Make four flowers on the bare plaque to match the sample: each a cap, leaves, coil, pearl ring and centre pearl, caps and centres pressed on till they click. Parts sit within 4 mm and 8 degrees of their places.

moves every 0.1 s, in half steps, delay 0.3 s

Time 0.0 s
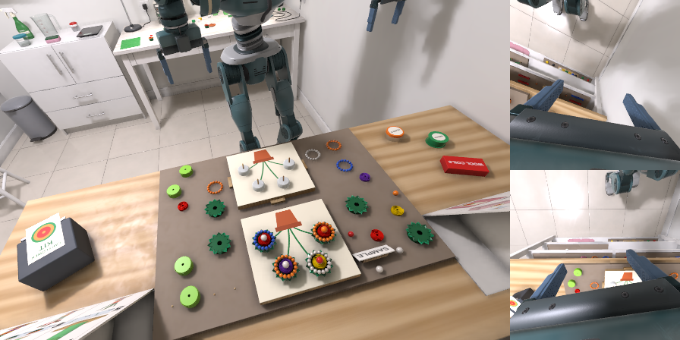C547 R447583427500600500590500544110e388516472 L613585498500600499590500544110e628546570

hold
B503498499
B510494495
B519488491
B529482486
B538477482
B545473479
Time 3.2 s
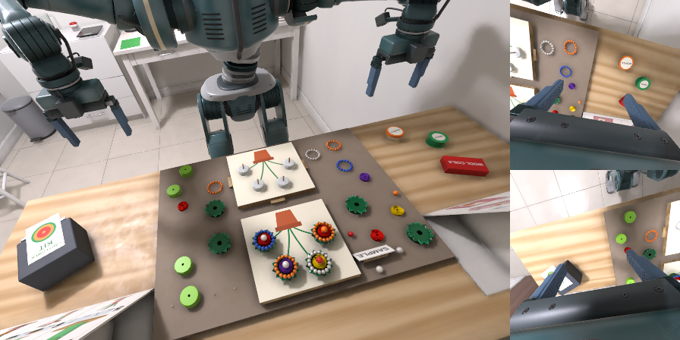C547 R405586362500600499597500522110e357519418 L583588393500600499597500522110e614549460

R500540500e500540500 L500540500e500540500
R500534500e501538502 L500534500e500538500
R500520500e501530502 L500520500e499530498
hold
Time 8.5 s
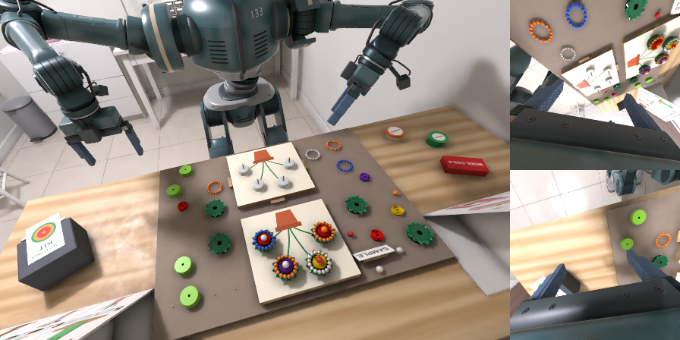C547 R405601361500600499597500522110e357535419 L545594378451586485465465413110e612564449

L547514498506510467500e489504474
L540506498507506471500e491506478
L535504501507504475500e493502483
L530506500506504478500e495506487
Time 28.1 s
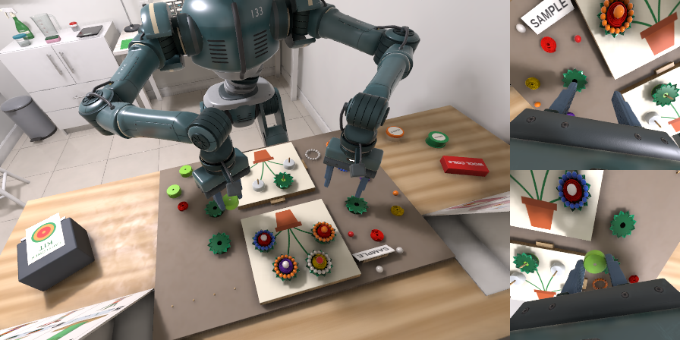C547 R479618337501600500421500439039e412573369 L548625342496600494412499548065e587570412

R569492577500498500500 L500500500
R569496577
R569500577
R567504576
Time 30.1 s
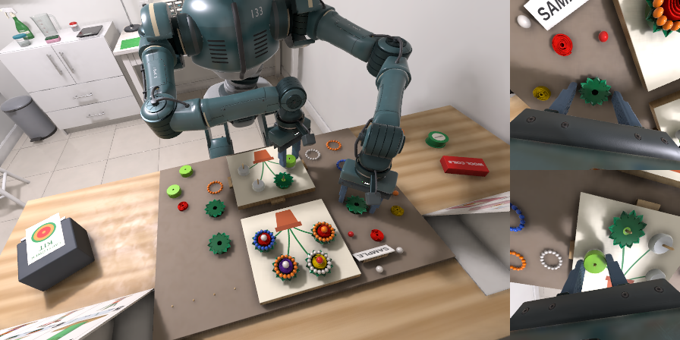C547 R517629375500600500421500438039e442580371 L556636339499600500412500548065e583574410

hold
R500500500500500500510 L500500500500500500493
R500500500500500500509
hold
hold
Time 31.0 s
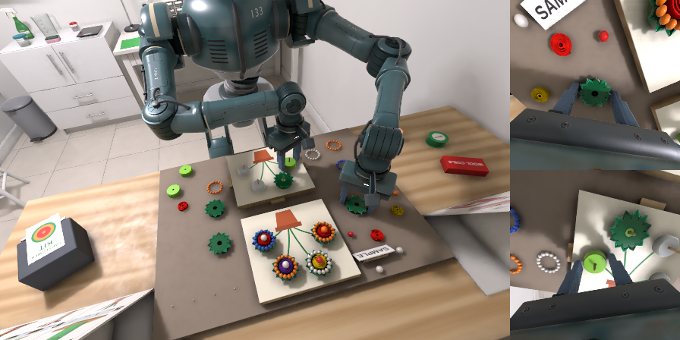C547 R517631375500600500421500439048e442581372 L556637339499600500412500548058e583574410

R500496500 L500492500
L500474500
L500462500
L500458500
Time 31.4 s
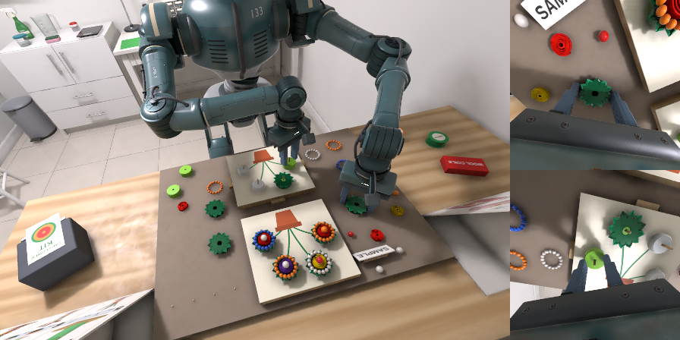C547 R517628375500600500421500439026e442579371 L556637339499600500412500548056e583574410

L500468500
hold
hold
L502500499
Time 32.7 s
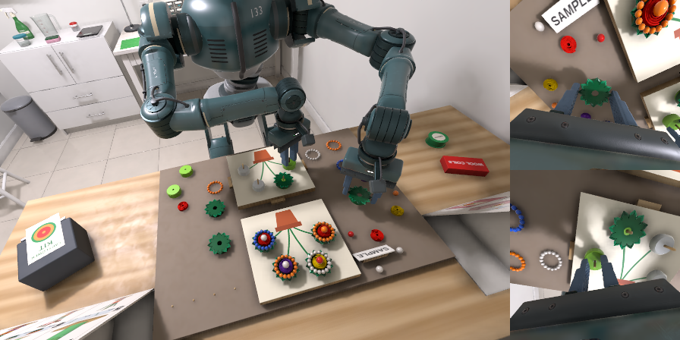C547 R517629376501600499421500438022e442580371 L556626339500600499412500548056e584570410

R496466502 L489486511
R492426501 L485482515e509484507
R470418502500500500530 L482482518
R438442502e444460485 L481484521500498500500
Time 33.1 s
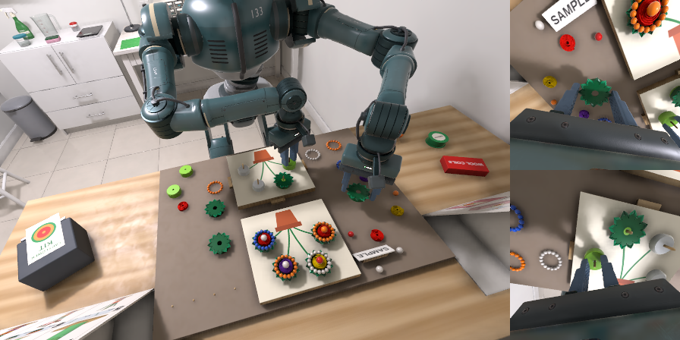C547 R517628376500600500421500439022e442580371 L554624341500600499412500547056e585569410

R414470501e416468485 L475486523
R404490503 L469484528500498500500
R402504504 L466486534
R402510504 L463486537500496500500
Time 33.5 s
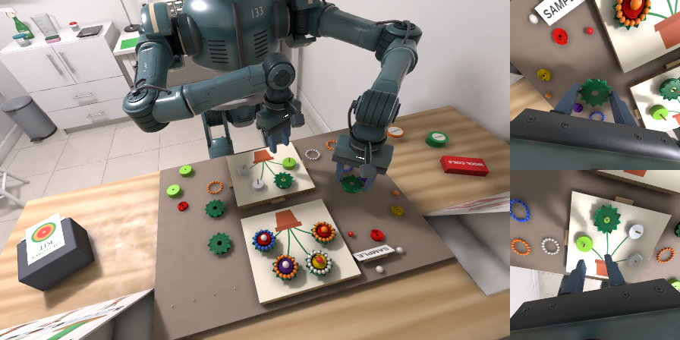C547 R507614376500600500421500439039e436572369 L550620345500600499411500546056e587566412

R401514502 L459488541
R401518502501502502500 L452488546501498502500
R404520503 L448490552503496501500
R404522503 L443492556502496499500
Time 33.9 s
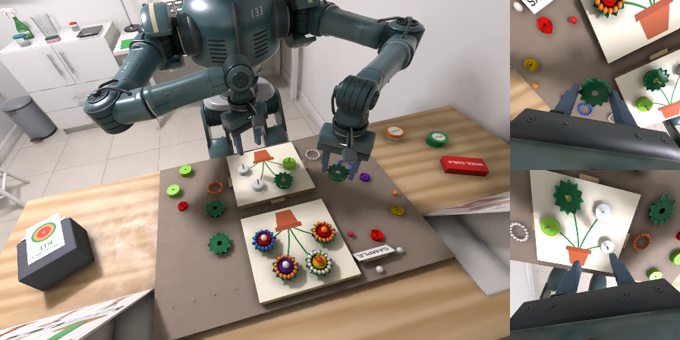C547 R489614377501600500421500439052e415571369 L544618351500600499411500545056e589565413

R404524503 L437496561500496500500
R406524503 L433500567500496500500
R406524504 L436508564501496502500
R406526504 L446514553501496502500
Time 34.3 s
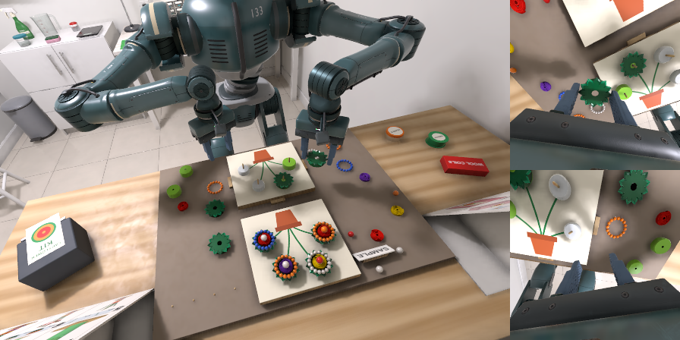C547 R465619378500600500421500439052e393573375 L531615364500600499409500542056e589565413

R415526503 L463512537
R429522501 L483506516
R453514502 L497502503
R480506500
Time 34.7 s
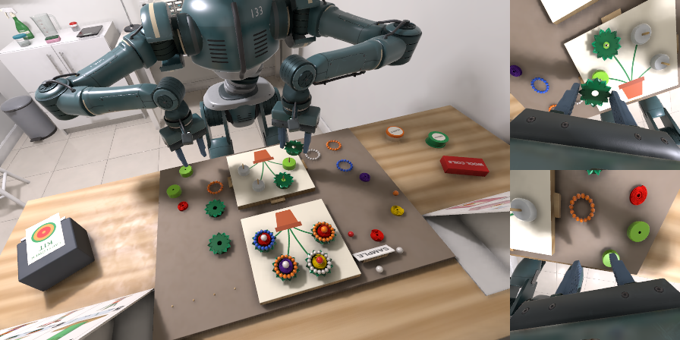C547 R444625379500600500420500439052e373573389 L518617377499600499408500539056e587566411

hold
hold
hold
R500514500 L496514491
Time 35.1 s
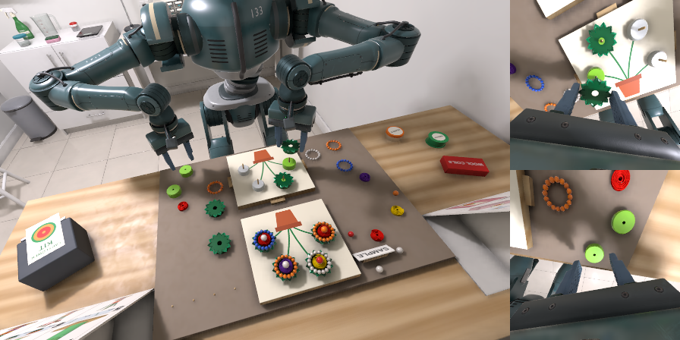C547 R436627379500600500421500439052e364571399 L517617378499600499408499539056e586567411

R500528500 L493528483
R500532500 L495540487
R502528499 L498542494
R503524501 L500542500
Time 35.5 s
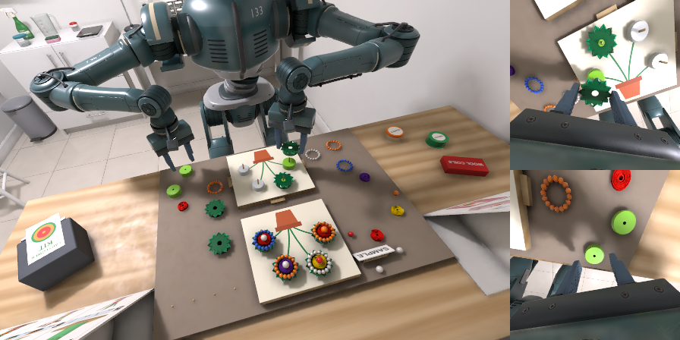C547 R436629379500600500421500439052e364572399 L517619377499600499408499540056e586567411

R500518500 L500538500
R500510500 L500526500
R500506500 L500514500
R500502500
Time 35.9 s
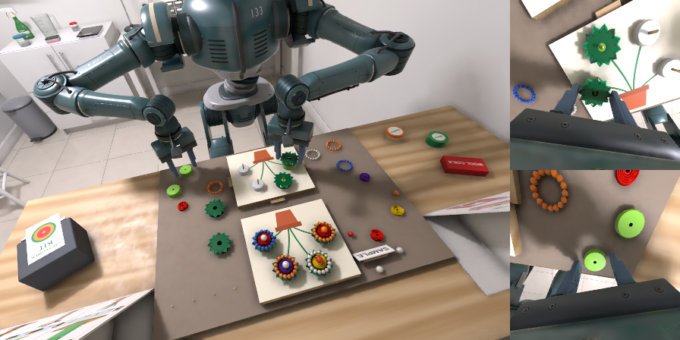C547 R436635379500600500421500439052e364574398 L516628376499600499408499539056e584572410

hold
R500500500500500500478 L500502500500498500509
R500500500
L500500500
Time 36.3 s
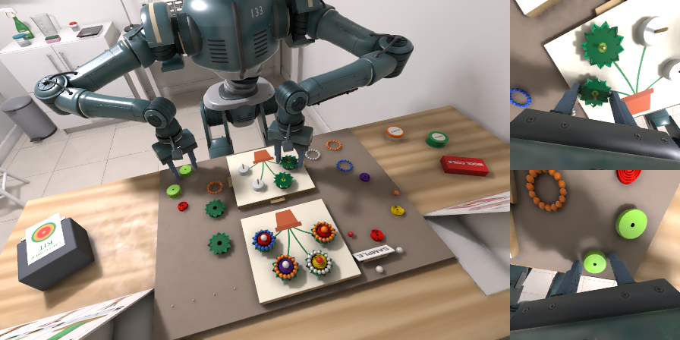C547 R436636379500600500420500439052e364575399 L516631376499600499408499539056e584573410

hold
R500496500 L500496500
R506476500 L500476500
R514456498 L504452498
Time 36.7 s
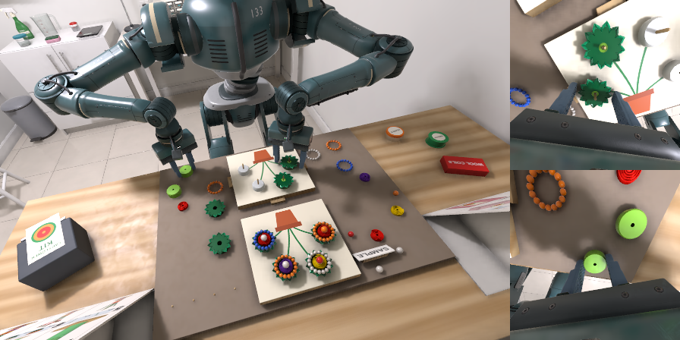C547 R436636379500600500421500439039e364575399 L516631376499600499408499539065e584574410

R540444496 L524444486
R562442493 L548452469502502499478
R579448491 L568470454
R585456490 L577488451500502500500
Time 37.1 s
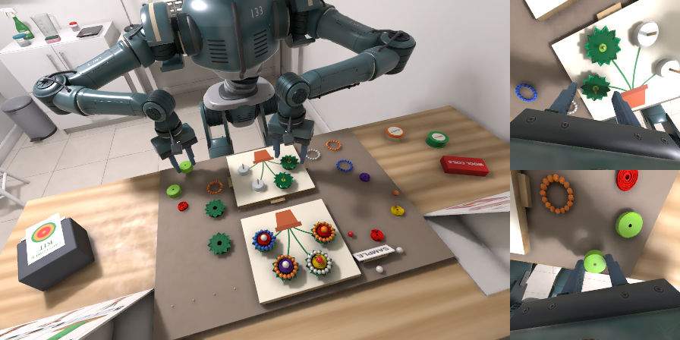C547 R439630379500600500420500439039e365574397 L517624375499600499408499539065e585571410

R588464492 L581500449
R589472491 L582506446499502498500
R591482490499498498500 L582510446
R591490490e590490460 L581512449500502500500
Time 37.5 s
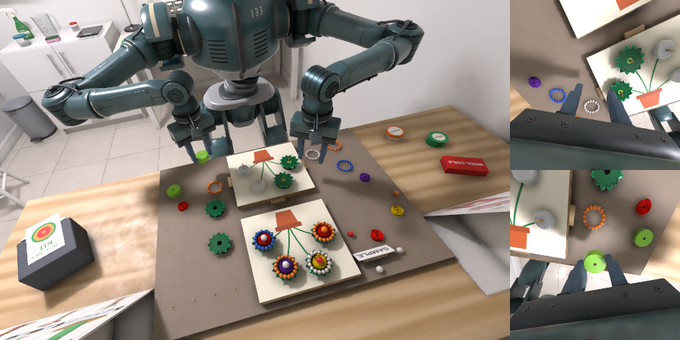C547 R456619377500600500421500439039e380574383 L532619366499600500408499540043e590567414

R577500492e577494472 L581512449
R559508495 L581512449
R532508498 L578516448499502498500
R510504498500500500500 L578518448
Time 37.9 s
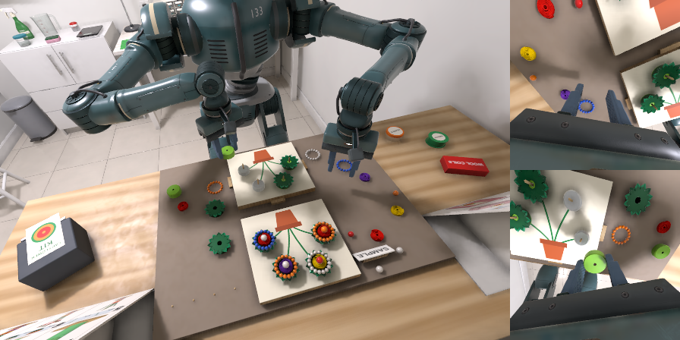C547 R475615375500600500421500439039e399573373 L549621354499600500409499541043e592567417

L578518448
L577520451498502501500
L565520458
L549516467
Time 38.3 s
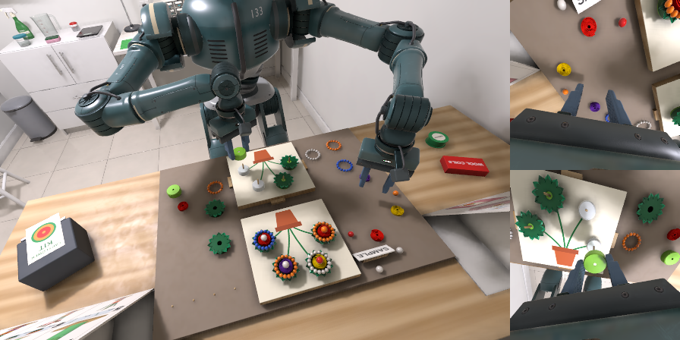C547 R481616374500600500421500438039e408574370 L567624342500600500409499542043e591568415

L525508481
L508502494
L500500500
L500500500499500498500
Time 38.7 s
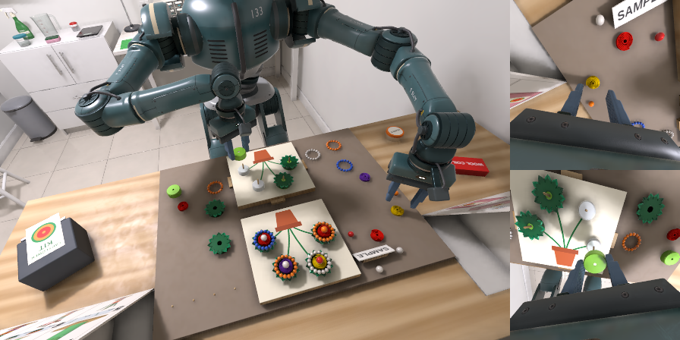C547 R481617374500600500421500438039e408574370 L580628334499600500410499543043e585569410

R500502500 L500504500
R506514493 L500514500
R510530487 L498526501
R509542490 L498532501
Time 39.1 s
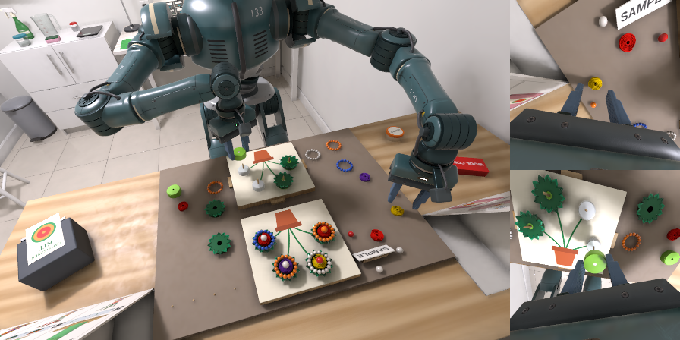C547 R481617374500600500421500438039e407574370 L580628334500600499410500543043e584569410

R503546497 L500530500
R500546500 L500524500
R500542500 L500518500
R500528500 L500512500
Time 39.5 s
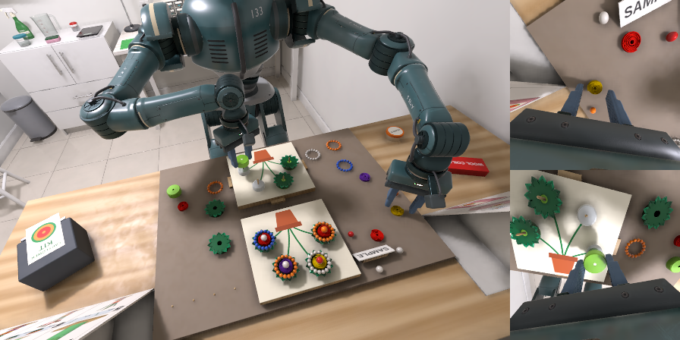C547 R483624372500600500421500438039e409576371 L580634334500600499410500543043e584571410

R501514502 L500506500
hold
R500502500
R500500500500500500510 L500500500500500500482
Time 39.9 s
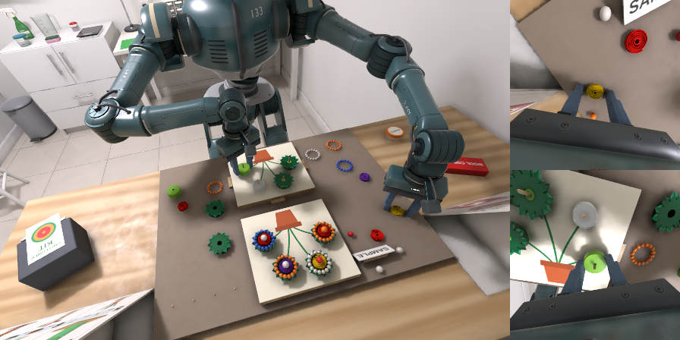C547 R483631372500600500421500439039e408580372 L580637334500600500410500543043e583573409

R500500500500500500509
hold
hold
R500498500 L500498500
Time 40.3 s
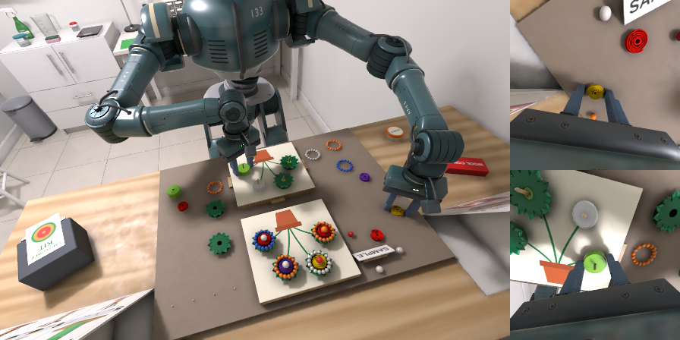C547 R483631372500600500421500439046e408581372 L580638334500600499410500543034e583574409

R500488500 L500482500500500500492
R500478500500500500474 L500466500
R500482500 L500458500
R500492500 L500462500
L499476498
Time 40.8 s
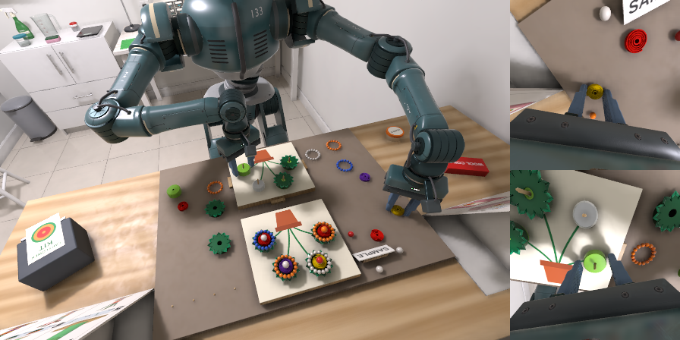C547 R483630372500600500421500438048e408580372 L580636334500600500410500543030e583573409

L500492500
hold
hold
hold
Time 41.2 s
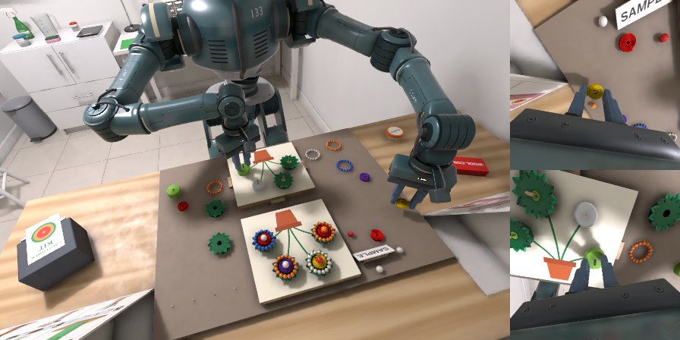C547 R483628372500600500421500438022e408579371 L580629334500600499410500543030e584569410

R498510501 L485482506
R498522501 L466464512
R498528501 L443460519
R498536501 L425466527
R498536501 L414476532
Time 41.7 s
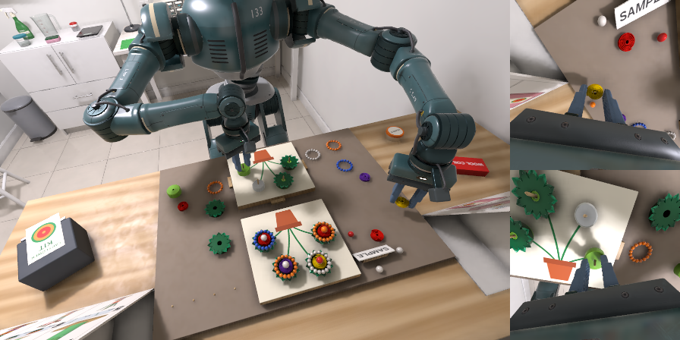C547 R483629372500600500421500438022e408580371 L579627335500600500410500543030e585569410

R498532501 L412482533
R498510501 L411486531e496492495
R498480501 L409486532e493490494
R491438499 L408488534501498502500e486494486
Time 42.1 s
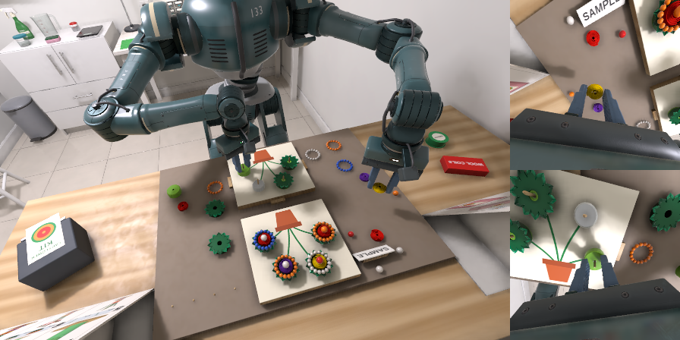C547 R483629372500600499421500438022e408580372 L563619341500600499410501543030e588566412

R479408496499500498530 L409492536e483496485
R446430486 L408496534e477498481
R415468479 L410500533
R400498474 L408502534
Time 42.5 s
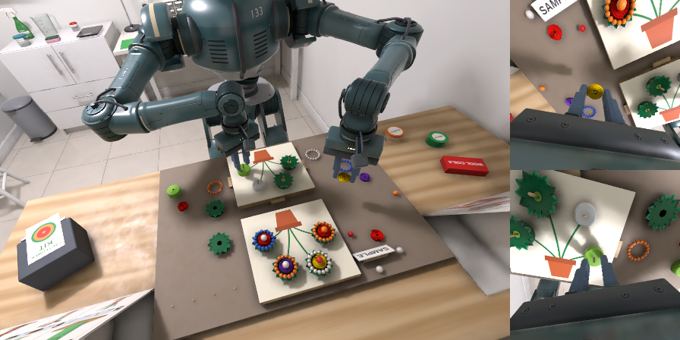C547 R482623372500600500421500438022e408577371 L544616348500600499409500542030e587565411

R398518473500502500500 L411508535
R398528473 L425512529
R400534474 L444512521
R403538476 L468508511500498500500
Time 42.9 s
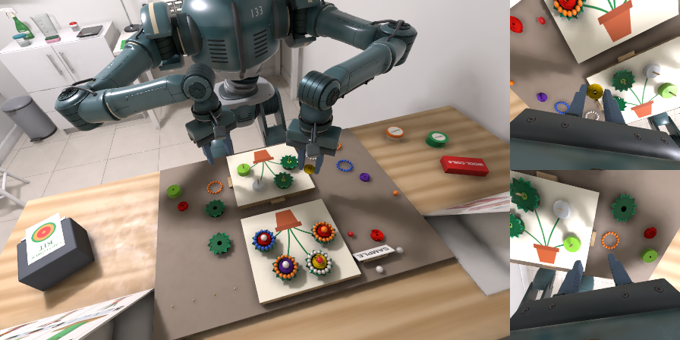C547 R466614368501600500421500439051e392572375 L524616356499600499409500542030e581565407

R406540477
R420536479501502502500 L500500500500500500500
R439528484
R466516492
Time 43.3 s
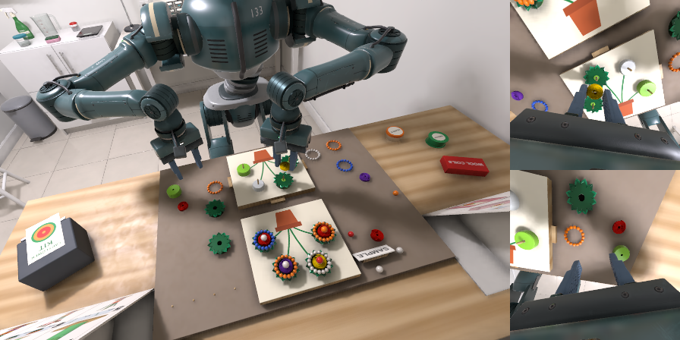C547 R444621363501600500421501439052e374573388 L511618361499600499409500542030e575566403

hold
R500500500
hold
hold
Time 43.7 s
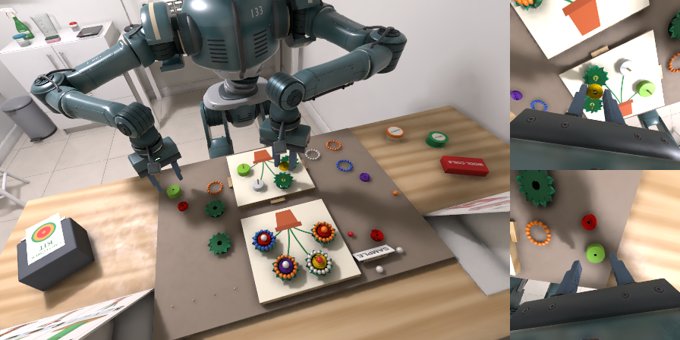C547 R431627359501600500420500440052e366572397 L511618361499600499409500542030e575566403

hold
R502514499 L496512491
R502528499 L493522483
R500532500 L495530489
R499528498 L498532496
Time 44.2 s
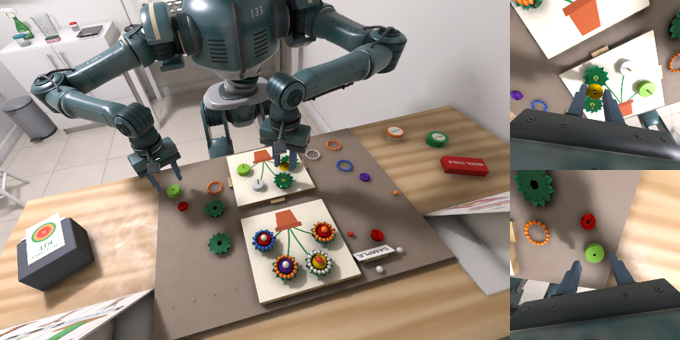C547 R431627359500600500420500440052e366572397 L511618361499600499409500542030e575566403

R500524500 L500532500
R500518500 L500528500
R500510500 L500520500
R500506500 L500510500
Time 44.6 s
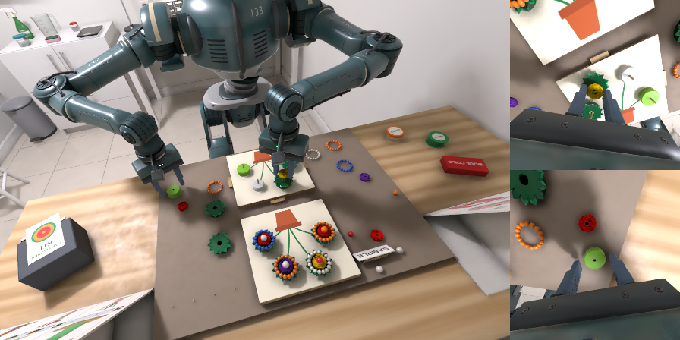C547 R431633359500600500420500440052e366574396 L510624359499600499409500542030e573569402

hold
hold
R500500500500500500478 L500500500500500500510
hold
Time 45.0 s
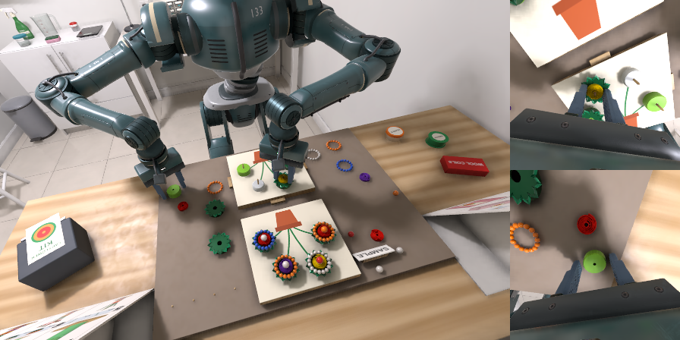C547 R431636359500600500420500440052e366575396 L510628359499600499409500542030e573571402

hold
hold
R502496499 L500496500
R509476501 L504474498
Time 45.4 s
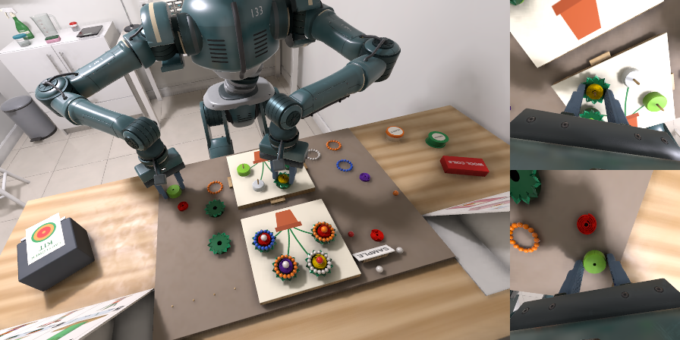C547 R431636359500600500420500440040e366575396 L510628359499600499409500542040e573571402

R522454500 L511452491500496500503
R548446500e525490468 L537454469496490502500
R574446500e549490447 L566470446494486502500
R589454500500498500500 L583488435494486502500
